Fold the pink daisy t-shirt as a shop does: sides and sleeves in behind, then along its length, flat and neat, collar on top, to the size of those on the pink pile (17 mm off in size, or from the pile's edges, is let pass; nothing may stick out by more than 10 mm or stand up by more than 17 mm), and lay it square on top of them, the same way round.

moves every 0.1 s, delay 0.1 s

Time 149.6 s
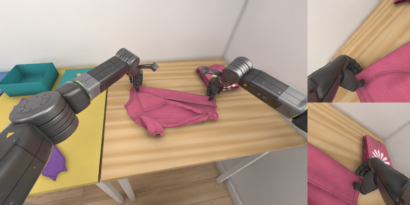C547 R573613369497599489519511598027t515526624i521567625m504568625r488568622l472570609e615568285 L483614383499600493490493401027t514474625i521433626m504432626r488432622l473430609e442561293

hold
hold
Ri501501500r499501500
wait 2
Rt500502500i500499500m500499500r500496500l500496500 Lt500501501i500501500m500501500r500503500l500503500
Rt501510498i500496499m500497499r500494500l500494500 Lt501494499i500504499m500503499r500507500l500507500
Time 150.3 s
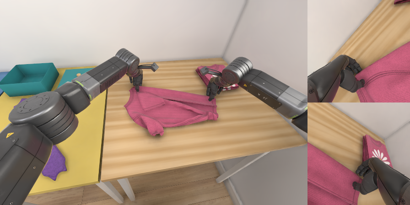C547 R573613369497599489519511598027t515526624i521567625m504568625r487568621l472570609e615568285 L483614384499600494490494401027t515474624i521432625m504432626r488432622l473430609e442561293

Rt501518495i499491498m500495498 Lt502484496i500509498m500505498
R499502498t502522493i499488497m500494498r500497500l500497500 Lt503475492i500514496m500507498
Rt503526488i499485495m500492497r500498500l500498500 Lt502479492i500512496m500506498r500502500l500502500
Rt502518492m500493498r500497500l500497500 Lt502480491i499512496m500507498r500503500l500502500
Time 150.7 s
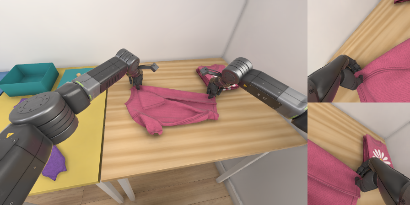C547 R573614369497599489519512598002t516543620i520559623m504562623r487562621l472564609e615568285 L483614383499600493490493401004t517459620i521442623m504438624r488438622l473437609e442561293

R500500499t501511495i500491497m500496499 L499500499t501486495i499510497r500503500l500503500
R500501499t501507498i500493499m500498501r500497500l500497500 L499501499t501491497i499508498m500504499r500503500
Rt500502500i500495499m500499501 Lt500495499i500506499m501503500r500503500l500503500
R499502499t499499501i500497500r500497500l500497500 Lt500499500i500504499r500503500l500503500
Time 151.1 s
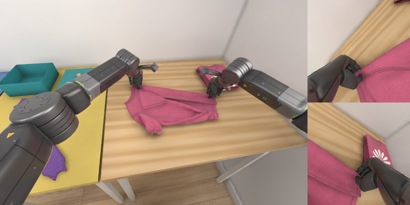C547 R573614369497599489519511598000t517544620i521559624m504559624r487559621l472561609e615568285 L483614383499600494490493401002t517458621i520442624m504440624r488442622l472440609e442561293

Rt499498502r500497500 L499502499t499501501i500503500m500502500
Rt499496502i500499500 Lt499503501i500502500m500501500r500502500l500502500
R499503498t499496502m500500501 Lt499503501i500501500r500501500l500501500
Rt499494502i500501501m500501501r500503500l500502500 Lt499504502i500499501m500499501r500497500l500497500
R499502498i500503501m500502501r500502500 Lt499504502r500498500l500498500
Rt500501500i501500500m500499500r500499500l500499500 Lt500496499i500503499m500502499r500501500l500501500
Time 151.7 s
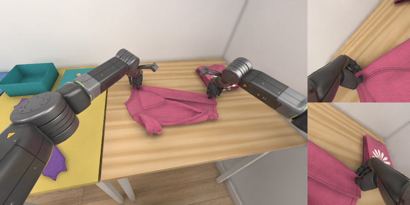C547 R573614369497599489519511598003t516540622i521558624m504559625r487557621l472559609e615568285 L483614384499600494490494401005t516462622i521443625m504440625r488443622l472441609e442561293

Rt500507498i500497499m500498499 Lt501488496i500507497m500505498r500503500l500503500
L499502498t500491497i500506498m500504499
Rt501513495i499493498m500497499 Lt501484494i500509497m500505498
R500501499t502520491i499489496m500495498 Lt502478490i499513495m500507497
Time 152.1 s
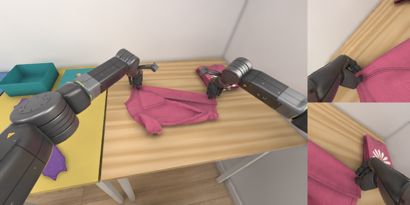C547 R573614369497599489519512598001t515542622i521558624m504558624r487555621l472558609e615568285 L483614384499600493490493401002t516460622i521443625m504442625r488445622l472443609e442561294

Rt503525487i499486494m500493497l501499500 Lt503475488i499515494m500508497r500501500l500501500
R500502499t504525487i500485494r500499500 Lt503474487i499516493
Rt504526487m501493497 Lt503473487i499517493m501508497r500501500l500501500
Rl500499500 Lt503473486m501509496r500502500l500501500
Rt503526486i498484493m501493497r500499500 Lt503473486i499518493l500502500
Rm500492497l500499500 Lt503473486i499519492m501510496r500502500
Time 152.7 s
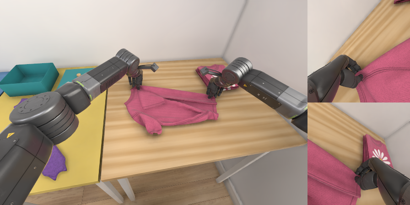C547 R573614369497599489519511598000t517544622i522558625m504557624r487555621l473557609e615568285 L483614384499600494490493401001t516458622i521443625m504442625r488447622l472445609e442561294

R499502499i498483493l500499500
Lt503472486
Rt503526486r500499500l500499500 L499502499
hold
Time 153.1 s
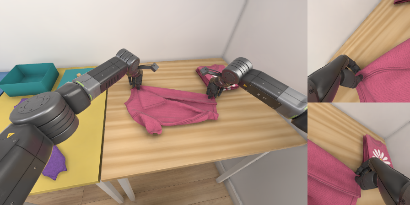C547 R573614369497599489519511598000t517544622i522558625m504555624r487554621l473555609e615568285 L483614384499600494490494401000t516459622i518443625m505443625r487448622l472446609e442561294

Lt504472485
R499501499t503526486i498482493 Ll500501500
R499499499 L498499499500500500500
R499496498501500499500 L498496499501500500500
R499492498502500499500t503526486m501493497r500499500l500499500 L498491498
R499488497503500499500t503526486 L498488497502500500500
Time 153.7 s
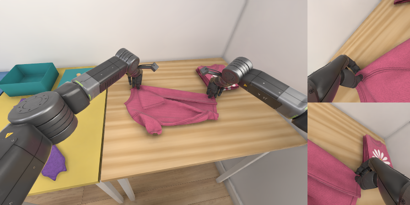C547 R573613369498599489519511598000t516545622i522558625m504555624r487553621l473555609e615567285 L483613383499600494490494401000t516458622i518443625m505443625r487448622l472447609e441561293

R498485496503500499500i498481492 L499485495503500499500r500501500
R498484495503500499500 L498485495503500499500
R498484495503500499500 L498484494503500499500
R498484494503500499500 L498484494
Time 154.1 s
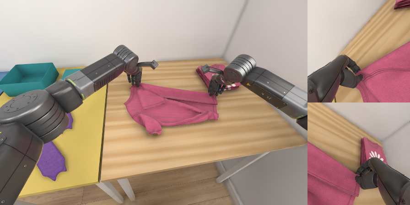C547 R573608368499600493519507598000t516546622i520559625m504555624r487552621l472554609e617566284 L482608382500600497490497401000t516458622i518443625m505443625r487449622l472447609e436560293

R498485493503500499500 L498485492502500500500
R497486491503500500500 L497486492502500500500
R497487491502500500500 L496488491503500500500
R497488491502500500500 L496489491
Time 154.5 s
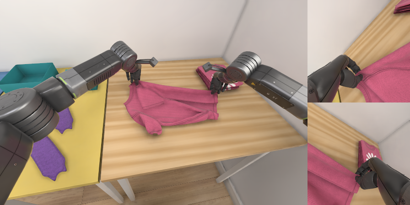C547 R572603365500600497519503598000t516546622i520559625m504555624r487552621l472554609e618564282 L482603380500600500490500400000t516458622i518443625m505443625r487449622l472447609e431558292

R497489492 L497491491502500500500
R497491493501500499500 L497492493
L498495495
hold
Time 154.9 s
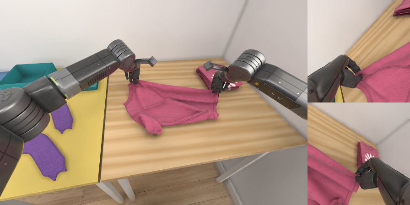C547 R571600363500600499519501598000t516546622i520559625m504555624r487552621l472554609e620563281 L481600377500600503490503401000t516458622i518443625m505443625r487449622l472447609e427557291

R500499499
hold
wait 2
R499495496501499500500 L499495494501500499500
R499491493 L499491489501499499500
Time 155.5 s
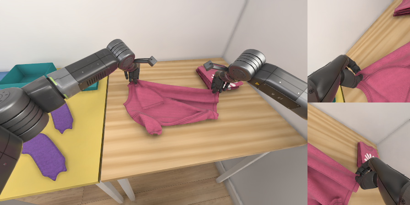C547 R572599363501600499519501598000t516546622i520559625m504555624r487552621l472554609e620563281 L481600377500600503490503401000t516458622i518443625m505443625r487449622l472447609e426557291

R499487490502498500500 L498487486e489493497
R499486489 L498486485501499500500
R499485489502498500500 L498485484501499500500
R499485488501498500500 L498485482501498500500
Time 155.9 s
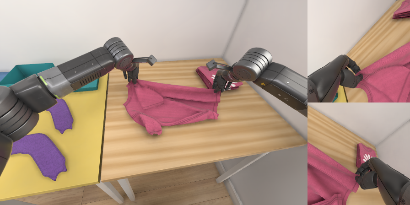C547 R571595360500600501517499599000t516546622i520559625m504555624r487552621l472554609e621562279 L481595372501600504491504400000t516458622i518443625m505443625r487449622l472447609e422556290

R499483487502497500500 L498483481
R498482487 L498482480501498500500
R499480486502497500500 L498481479
R499480486502497500500 L498480478501498500500
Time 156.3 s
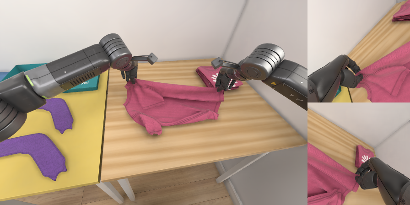C547 R571590356500600503514497599000t516546622i520559625m504555624r487552621l472554609e624560276 L480590366500600505493505400000t516458622i518443625m505443625r487449622l472447609e417553289

R499479485502497500500 L498479478500498500500
R498479485502497500500 L498478477501498500500e490487496
R498477484502497500500 L497477476501498500500
R499477484502497499500i500480492 L497478475501497500500
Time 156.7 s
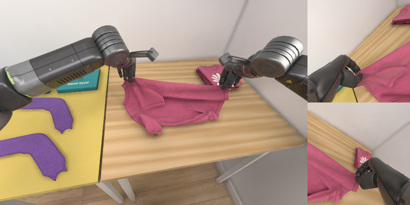C547 R571582350500600506509494599000t516546622i520559625m504555624r487552621l472554609e626557273 L480581357500600507496507400000t515458622i518443625m505443625r487449622l472447609e412550287

R498476484502497499500 L498476475
R499476484502497500500 L498476474500498499500
R499474484502497500500t503526486m501492497r500499500l500499500 L498474474501498500500
R498474483502497500500 L498475474501497500500
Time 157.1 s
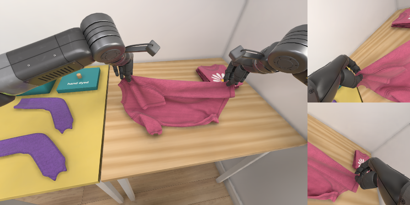C547 R571573344500600509506491599000t517546622i522558626m504555624r487552621l472554609e628554270 L479573348501600508499508400000t515458622i518443625m505443625r487449622l472447609e409545285

R498473484502496500500 L499474474501497500500
R498474483502496500500 L498475474500497500500
R498473484502496500500 L498473474501498500500e496482495
R498474484502497500500 L498473473501498500500
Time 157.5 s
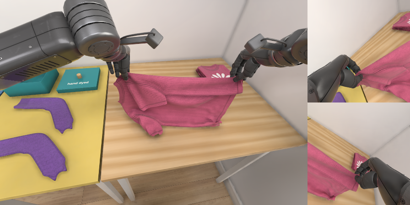C547 R570563338500599512501488599000t517546622i523559626m504555625r487551621l472553609e629552268 L479563338500600510503510401000t515458622i518443625m505443625r487449622l472447609e407540284

R498473484502497500500 L498473474501497500500
R498474484501496500500 L498474474500497500500
R498474484501496500500 L499474475500497500500e500480495
R498474485502496500500 L499474475501498500500e497469489
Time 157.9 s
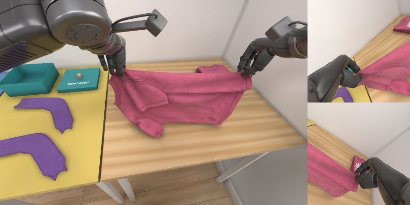C547 R570553333499599514496486599000t517546622i523559626m504555625r487551621l472553609e629550267 L478553329500599511507511401000t515458622i518443625m505443625r487449622l472447609e406533282

R498474485502497500500 L499475476501498500500
R498475486502497500500 L498475476501498500500e496464483
R498475486501497500500 L498476477500497500500e500464483
R497476487501497500500 L498476478e499463480
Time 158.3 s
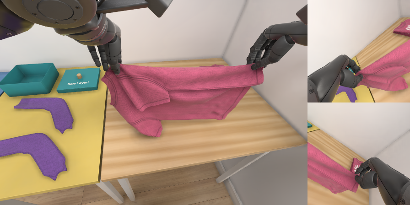C547 R569544328498599517492483598000t517546622i523559626m504555625r487551621l472553609e629548268 L478544320499599513510513401000t515458622i518443625m505443625r487449622l472447609e405522278

R498476487501497500500 L499477478500498500500e501469482
R498478488501497500500 L499478479501498500500e501471481
R498478489502497500500 L499479480501498500500e502476484
R498480489501497500500 L499480482501498500500e502478484
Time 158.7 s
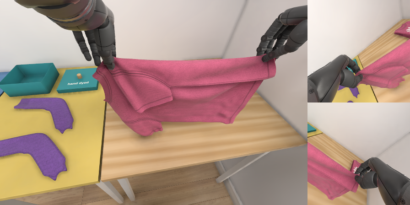C547 R569535323497598518488482598000t517546622i523559626m504555625r487551621l472553609e627546271 L478535312499599513513513402000t515458622i518443625m505443625r487449622l472447609e405509270

R498481490501498500500 L499480483500498500500e502478483
R498482490501498500500 L498481484500498500500e503481484
R498483491501498500500e499492502 L499483485500498500500
R498484492501498500500e499491501 L499485486
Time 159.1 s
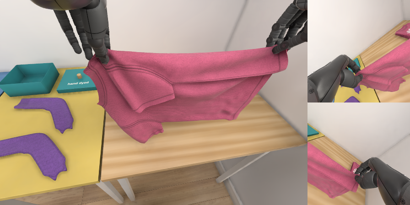C547 R568528320497598520485480597000t517546622i523559626m504555625r487551621l472553609e626543273 L478528306498599514516514402000t515458622i518443625m505443625r487449622l472447609e405501264

R498485492501498500500e501491500 L499485487501499500500
R498487493501498500500e499493500 L499487488501499500500e502489489
R499491495e500495499 L499491492
hold
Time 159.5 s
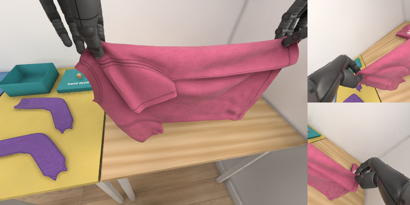C547 R568523318496598521482479596000t517546622i523559626m504555625r487551621l472553609e625540274 L478523302498599515517515403000t515458622i518443625m505443625r487449622l472447609e406497260

hold
hold
hold
hold
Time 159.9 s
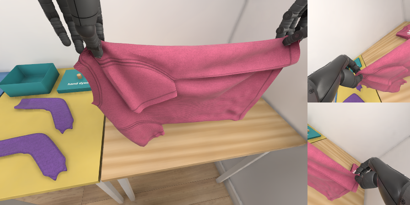C547 R568523318496598521482479596000t517546622i523559626m504555625r487551621l472553609e625540274 L478523301498599514517515403000t515458622i518443625m505443625r487449622l472447609e406496259

hold
hold
hold
hold
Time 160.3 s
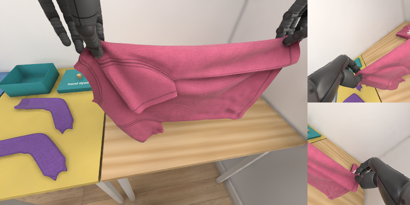C547 R568523318496598521482479596000t517546622i523559626m504555625r487551621l472553609e625540274 L478523301498599514517515403000t515458622i518443625m505443625r487449622l472447609e406496259

hold
hold
hold
hold
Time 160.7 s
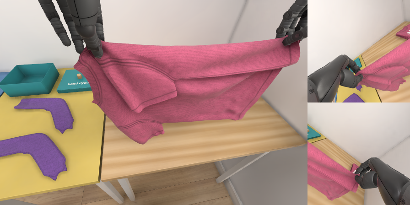C547 R568523318496598521482479596000t517546622i523559626m504555625r487551621l472553609e625540274 L478523301498599514517515403000t515458622i518443625m505443625r487449622l472447609e406496259

hold
hold
hold
hold
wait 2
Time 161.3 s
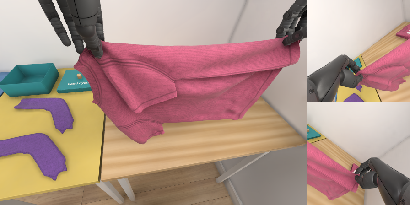C547 R568523318496598521482479596000t517546622i523559626m504555625r487551621l472553609e625540274 L478523301498599514517515403000t515458622i518443625m505443625r487449622l472447609e406496259

hold
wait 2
R499499498 L499499498
R500499493 L500499493499499500500
R501499488e504499491 L501499488497499500500
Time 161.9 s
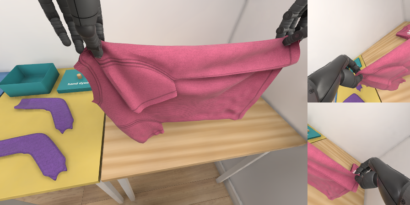C547 R568523318496598521482479596000t517546622i523559626m504555625r487551621l472553609e625540274 L478523301498599514517514403000t515458622i518443625m505443625r487449622l472447609e406496259

R502498484501500500500e506497487 L501499485497500500500
R502499485e506498487 L501499485497500500500
R501499487 L501499487497500500500
R500500489 L501500489
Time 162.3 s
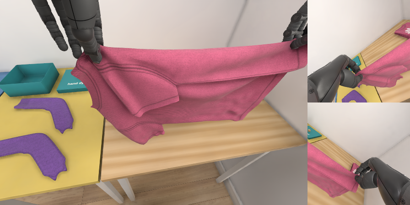C547 R569523313496598521483478596000t517546622i523559626m504555625r487551621l472553609e627539270 L478523297498599511518511402000t515458622i518443625m505443625r487449622l472447609e406495259

R500499491 L500500491498500499500
R500499492 L500501493498500499500
R500500494 L499501495
L499501496
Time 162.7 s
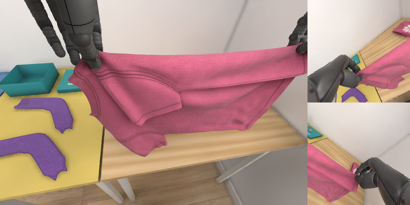C547 R569524309496598522482478596000t517546622i523559626m504555625r487551621l472553609e628539268 L479524293499600508518508402000t515458622i518443625m505443625r487449622l472447609e407494258

R499501499 L499501498
R498502500 L499502500
R498504502501500500500 L498504502
R498505504 L498506504
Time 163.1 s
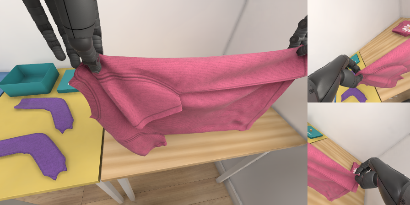C547 R569524309496598521482478596000t517546622i523559626m504555625r487551621l472553609e629540267 L479524293499600507518507402000t515458622i518443625m505443625r487449622l472447609e407495258

R498506505 L498507505
R498507505 L498507505
R498508506 L498508506
R498508506 L498508506
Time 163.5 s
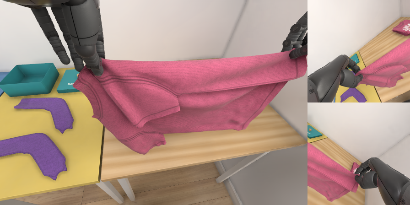C547 R569527311496597522482477596000t517546622i523559626m504555625r487551621l472553609e629541266 L479527294499600507518507402000t515458622i518443625m505443625r487449622l472447609e406496260

R498508507 L497508507
R498508508 L497508508
R497508509 L497509510
R496508511 L497509511
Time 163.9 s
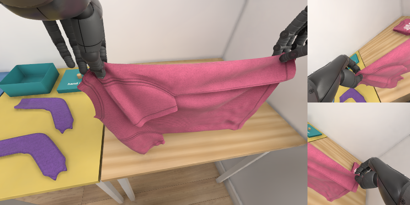C547 R569531314496597522482477596000t517546622i523559626m504555625r487551621l472553609e630543264 L478531297499600507518507402000t515458622i518443625m505443625r487449622l472447609e405498261

R496509512 L497510512
R496510513 L496510513
R497510513 L496511513
R497510513 L496510513
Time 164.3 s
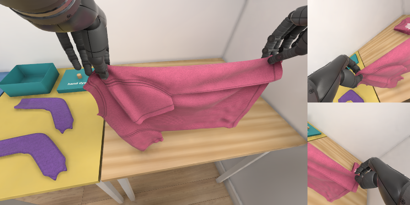C547 R568535319496597522482477596000t517546622i523559626m504555625r487551621l472553609e630544264 L477535302499600507518507402000t515458622i518443625m505443625r487449622l472447609e405501264

R497511514500500500500 L497511514
R496512514499500499500 L497512514e499505504
R496512514497500499500 L496513514
R496513515496500499500 L496513514
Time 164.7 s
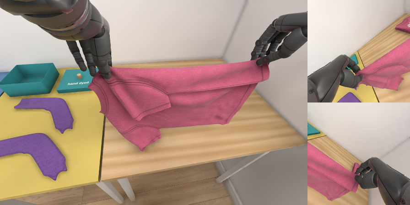C547 R567540325496598521482478596000t517546622i523559626m504555625r487551621l472553609e630545265 L476540308499600507518507402000t515458622i518443625m505443625r487449622l472447609e404504266

R496513516496500499500 L496514514501500500500
R496514516495500499500 L496514515
R496514516495500499500 L496515515
R496514516495500499500 L496515516501499500500
